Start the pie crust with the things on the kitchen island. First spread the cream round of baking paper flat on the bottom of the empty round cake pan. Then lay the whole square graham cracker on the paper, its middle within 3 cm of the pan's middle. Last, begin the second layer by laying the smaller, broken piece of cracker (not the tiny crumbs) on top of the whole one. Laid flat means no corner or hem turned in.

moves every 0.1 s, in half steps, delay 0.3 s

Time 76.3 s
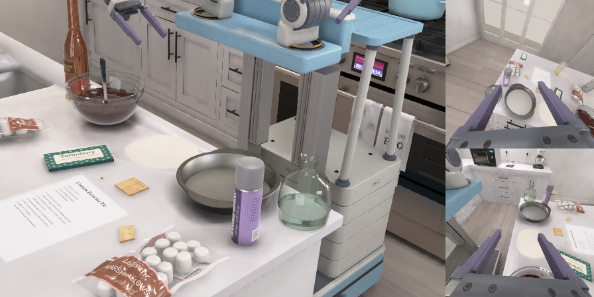C527 R461616638565552444434502425080e458526696 L559575573443548434418467547080e552513665

hold
L493506501502500503500
L481516502507502509500
L462532497513504517500
L446542489519506528492
L433552481524508532500
L426560479530510532462
L423570482534512531500
L422578487538512529500
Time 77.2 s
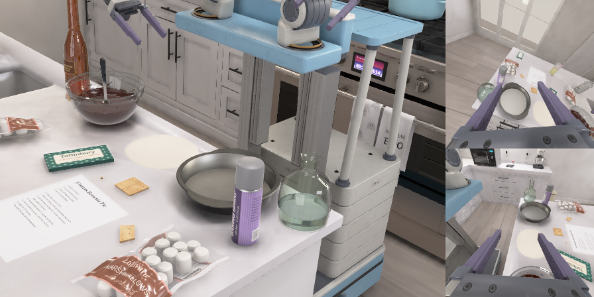C527 R460616638565552444434502425080e458526696 L553580572437547438422457546072e556512662

L424584496538512526500
L422588504540512522500
L421592516542512518500
L420594524543514517500
L417596534544514514500
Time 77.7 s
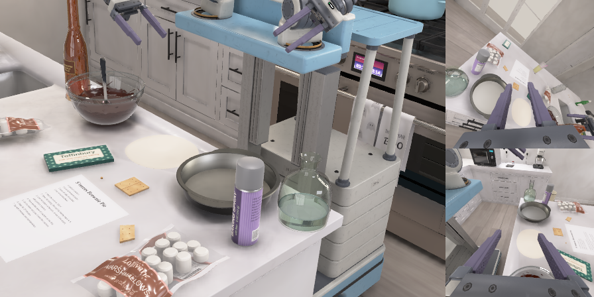C527 R461616638565552444434502425080e458526696 L537595569423545455438431537034e567512643

L417598544544514511500
L418598554545514506500
L419598565545514503500
L422596573544516501500
L426596580543516500500
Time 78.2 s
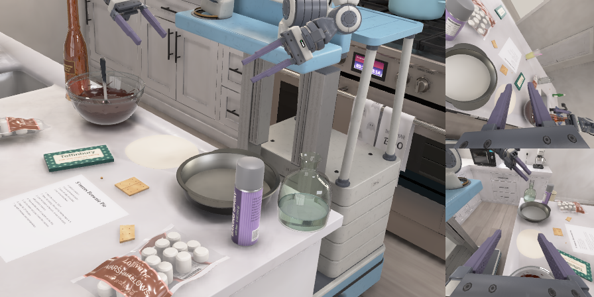C527 R461616638565552444434502425080e458526696 L522613573414545475450416520034e569519618

L424594579539518495500
L422594573535518493500
L417594562525520490500
L410594550518522491500
L403590542510522490500
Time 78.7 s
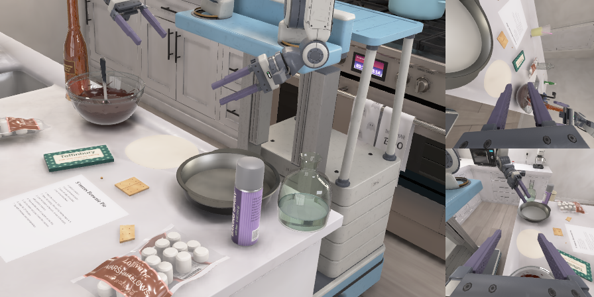C527 R461616638565552444434502425080e458526696 L503635589412548503452412496034e560532598

L400582537505522491500
L412568533502520493500
L428550525499516496500
L454530515
L476514508
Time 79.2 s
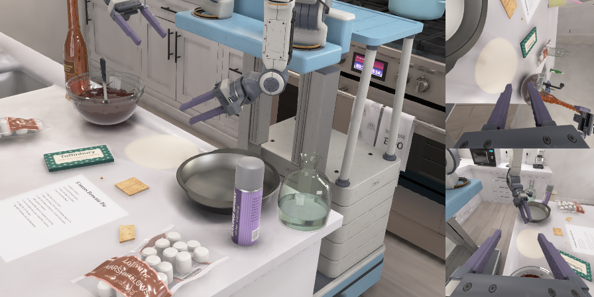C527 R460616638565552444434502425080e458526696 L484655600418552524445417492034e537548589

L492504503
L500500500500500500500
hold
hold
hold
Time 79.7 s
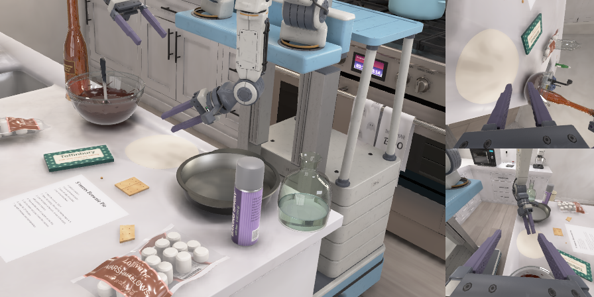C527 R460616638565552444434502425080e458526696 L474662604421554529443418496034e527554590

hold
L491516502
L484536505
L476560508
L476572508
L482568506
L492554506
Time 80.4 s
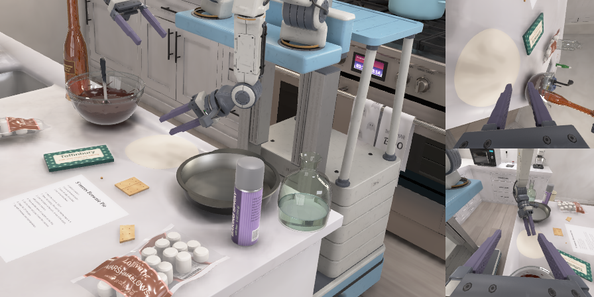C527 R460616638565552444434502425080e458526696 L472665604421554530443418496034e525557589

L511532514
L529518528
L545518546
L560516558
L567516567
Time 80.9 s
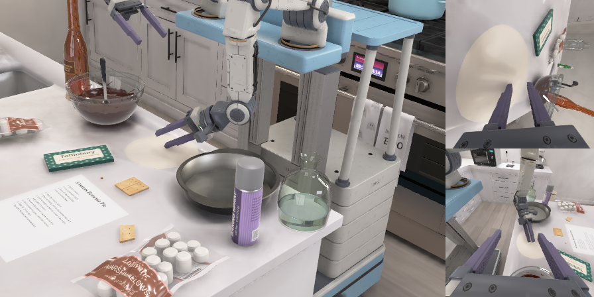C527 R461616638565552444434502425080e458525696 L470675606420553529444417497031e520568587

L567516567
L561516562
L549516550
L534516534
hold
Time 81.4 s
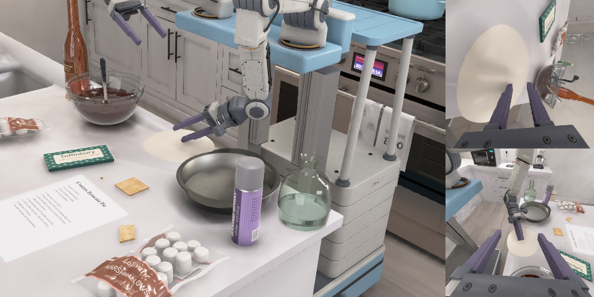C527 R461616638565552444434502425080e458526696 L482675617419552528445417497031e524570584

L509516511
hold
hold
L503500508
L508484507
L521474501502502496500
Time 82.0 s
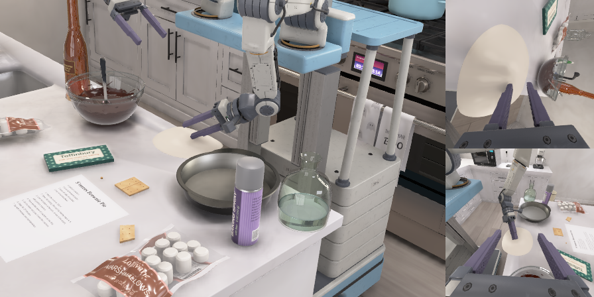C527 R461616638565552444434502425080e458526696 L486675621419552528445416497030e527573581

L539468495501500502500
L571476488499500506500
L598488483500500510500
L614500480500500513500
L614510480500500513500
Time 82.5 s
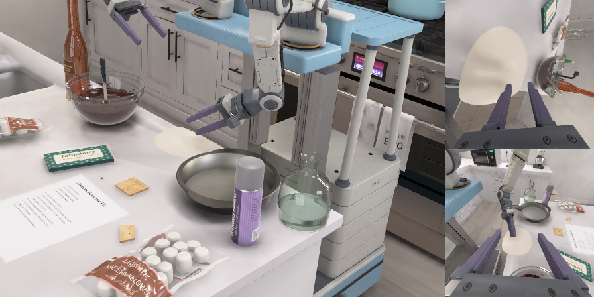C527 R461616638565552444434502425080e458526696 L491671621420553529444417496034e530569581

L587532485499500511500
L558554490
L528564496500502503500
L509558498
L500538500
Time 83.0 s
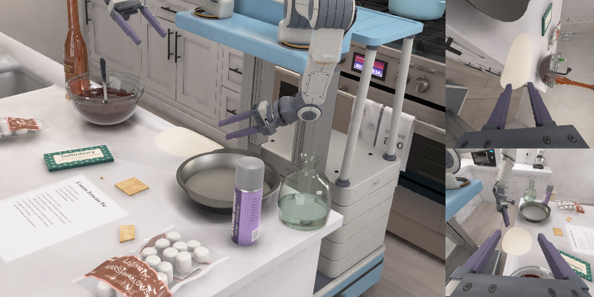C527 R460616638565552444434502425080e458526696 L512673617416546528451413497034e565574573

hold
hold
hold
L484498505
L470496510
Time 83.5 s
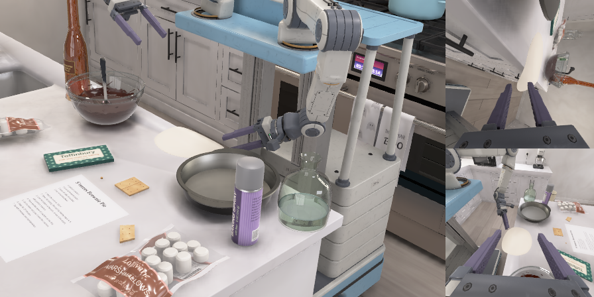C527 R461616638565552444434502425080e458526696 L514682617416545529452412497034e570585571

L457492513
L458488507
L470488503
L484488499500500500466
L496490501
L500488500
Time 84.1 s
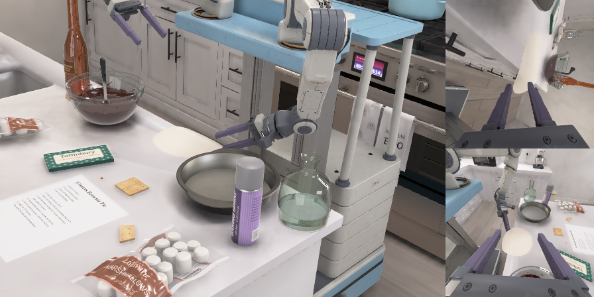C527 R460616638565552444434502425080e458526696 L508681619416546529451413497034e561585571

L501490502
L500490500
hold
L500496500
hold
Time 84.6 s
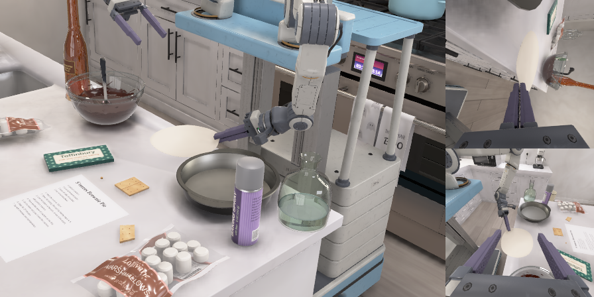C527 R460616638565552444434502425080e458526696 L506679619416546529451413497001e558582571

hold
L498484497
L492462493
L487432490
L483408485
L478388482
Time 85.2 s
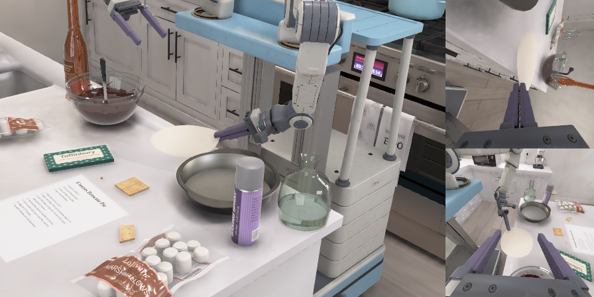C527 R460616638565552444434502425080e458526696 L506678619416546529451413497001e558581571

L477376480
L476370478
L476368476
L477370464501496502500
L481376449501490502500
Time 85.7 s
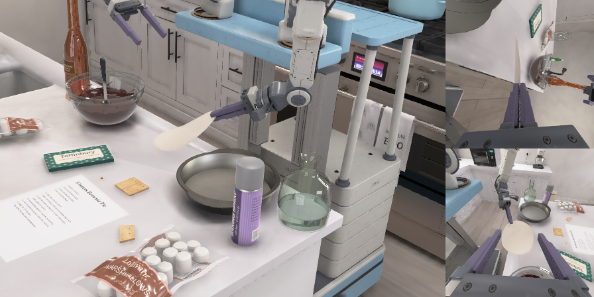C527 R461616638565552444434502425080e458526696 L502659615416546529451413497001e554558579

L487394424501482502500
L496412400500476500500
L504438378500468500500
L512460365502464499500
L518476360502460499500
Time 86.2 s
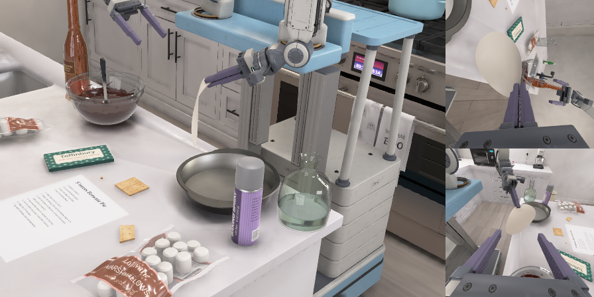C527 R461616638565552444434502425080e458526696 L498632607415546525451413495001e554530601

L520486356500458497500
L523488356500458497500
L521490357500458497500
L522490364500460497500
L520490378499464498500
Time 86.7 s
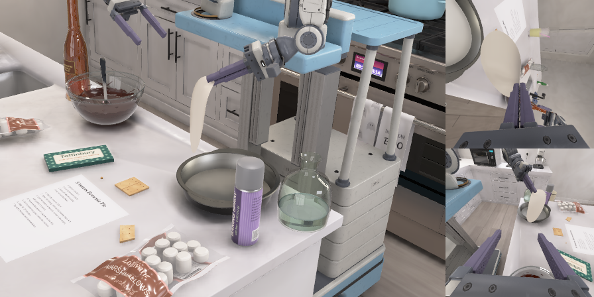C527 R460616638565552444434502425080e458526696 L500623579412547504453413482001e559526606

L517492404499472498500
L512496430500478500500
L507496459
hold
hold
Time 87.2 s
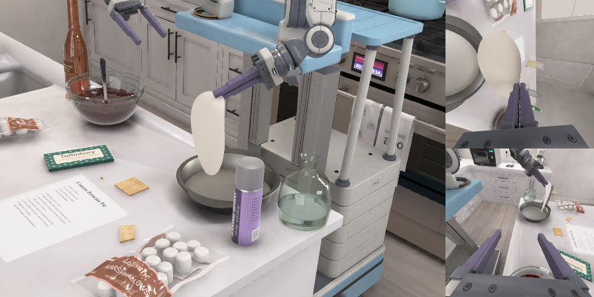C527 R460616638565552444434502425080e458526696 L504621551415548480459414470001e560528603

hold
hold
hold
hold
L502518503502500499500
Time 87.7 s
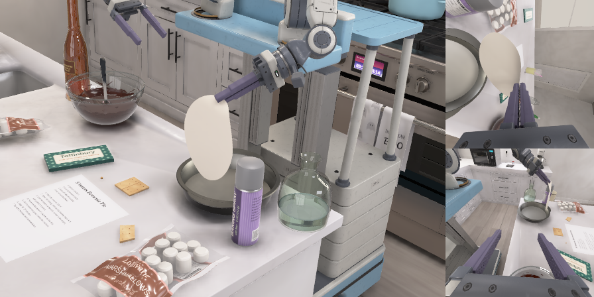C527 R460616638565552444434502425080e458526696 L505620546416548475460414467001e561528602

L505536504502500496500
L513560507504500495500
L520572510504500495500
L530576520505500494500
L538570529505500494500
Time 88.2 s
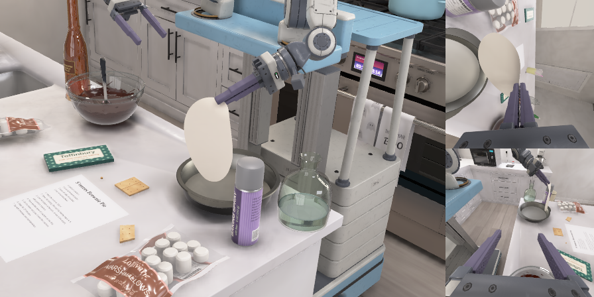C527 R460616638565552444434502425080e458526696 L505623547416549476460415467001e560529601

L548560539
L554554547504500495500
L559558550505500496500
L558564549505500496500
L551574544506500495500
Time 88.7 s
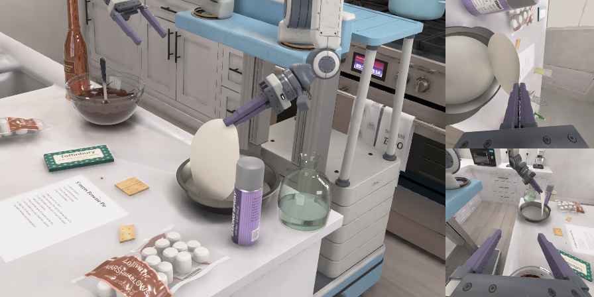C527 R460616638565552444434502425080e458526696 L512637551418553477456417465001e564536594

L544580537505500494500
L536582530504500492500
L528580524504500492500
L522574518507500492500
L515566513507500492500
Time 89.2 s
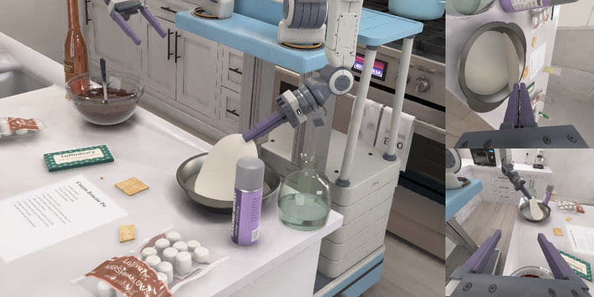C527 R460616638565552444434502425080e458526696 L523651561420556479454420462001e572544588

L509556508507500492500
L506548505505500494500
L504530502504500495500
hold
L500504500
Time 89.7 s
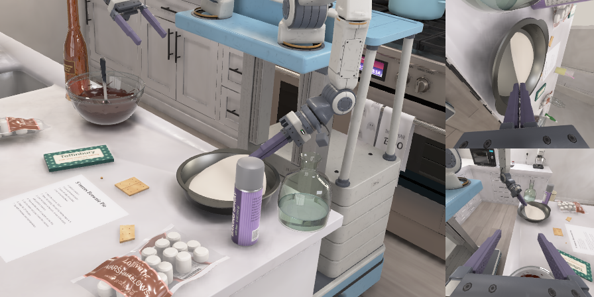C527 R461616638565552444434502425080e458526696 L528667564423561481450424459001e576555581

hold
hold
hold
L499496498500500500511
L496492498
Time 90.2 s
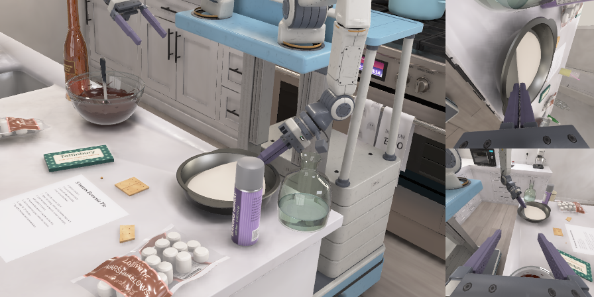C527 R460616638565552444434502425080e458526696 L528671565424563482448426458001e576557580

L495492496
hold
hold
hold
hold
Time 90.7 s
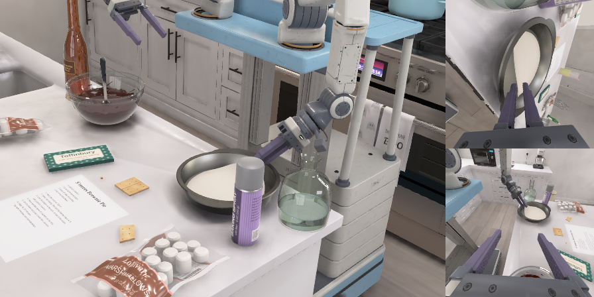C527 R460616638565552444434502425080e458526696 L528670564424563482448426458012e575556580

hold
R499510483 L515488503
R497524464501502502500 L532472508
R497542437502504503500 L553448512
R494556416504506505500 L561430516
R491566401504508505500 L558412513
R491572393504508505500 L547406512
R491574391504508505500 L535414509
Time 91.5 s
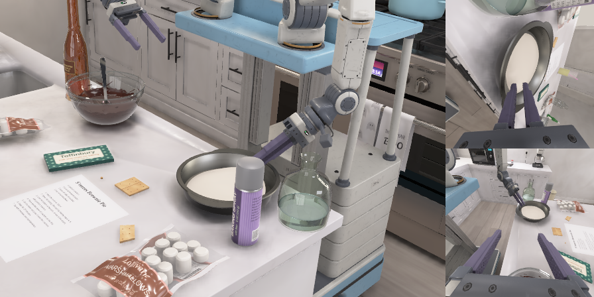C527 R460620633564552444433503426080e457528693 L532666565424563482448426458012e579553583

R492576388502508506500 L523434507
R492576388502508506500 L512460503
R492574388502508506500
R490574389504508505500
R490574389504510505500
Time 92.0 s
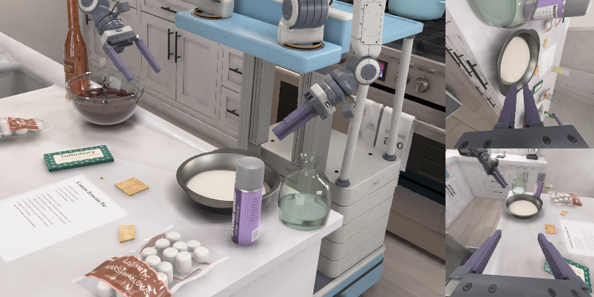C527 R458634611560556443430502429080e452540677 L542648567425563482448426458012e583537597

R492574388504510505500
R492574388502510506500
R493572386502508506500
R493572386502508506500
R497566388502508506500
